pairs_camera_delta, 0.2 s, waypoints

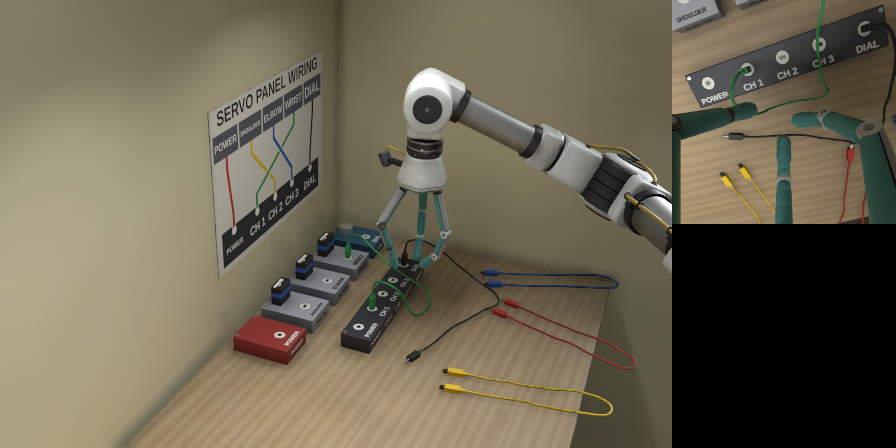R 142 62 1409, -2 89 46, 95 -12 28, 33, tips 0 -38 200, 13 8 200, -13 8 199. Base. Camera 1587, 1 -89 -46

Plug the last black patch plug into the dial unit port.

position x=+2 y=+45 z=-62 rotation rx=-1.1 ry=-19.1 rz=-8.9 thumb thumb_x=+0 thumb_y=+0 thumb_z=+0 index index_x=+1 index_y=+0 index_z=-1 middle middle_x=+0 middle_y=+0 middle_z=+0 | base forward=+0 left=+0 turn_left=+0.0
